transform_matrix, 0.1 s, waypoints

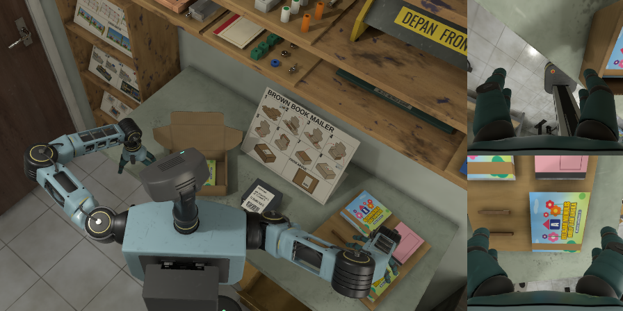R 111 -603 116, 13 -11 -99, -72 -70 -2, 112, tips 19 -85 119, 19 85 119, -19 83 120, -19 -85 119. L 444 228 119, 0 0 -100, 3 -100 0, 112, tips 19 66 131, 19 -67 132, -19 -66 131, -19 66 131. Base. Camera -492 -96 1541, 58 -2 -82, 2 -100 4
right matrix: 0.686 -0.715 0.130 0.111 -0.708 -0.699 -0.106 -0.603 0.167 -0.020 -0.986 0.116; gripper: 0.112; thumb: 0.019 -0.085 0.119; index: 0.019 0.085 0.119; middle: -0.019 0.083 0.120; ring: -0.019 -0.085 0.119
left matrix: 1.000 0.028 0.000 0.444 0.028 -1.000 -0.004 0.228 0.000 0.004 -1.000 0.119; gripper: 0.112; thumb: 0.019 0.066 0.131; index: 0.019 -0.067 0.132; middle: -0.019 -0.066 0.131; ring: -0.019 0.066 0.131
base: 0.000 0.000 0.000

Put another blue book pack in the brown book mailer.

right matrix: 0.679 -0.723 0.132 0.096 -0.710 -0.691 -0.137 -0.621 0.190 -0.001 -0.982 0.117; index: 0.019 0.084 0.119; middle: -0.019 0.085 0.119; ring: -0.019 -0.084 0.120
left matrix: 1.000 0.028 0.000 0.444 0.028 -1.000 -0.005 0.229 -0.001 0.005 -1.000 0.119; ring: -0.019 0.066 0.132
